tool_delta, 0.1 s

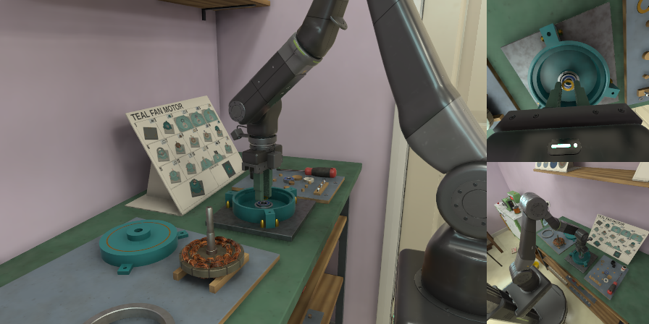R 41 342 875, 0 100 0, 62 0 78, 24. Base. Camera 403, -1 28 96, 100 3 0

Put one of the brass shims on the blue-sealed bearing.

R500501507500500500476 B500500500
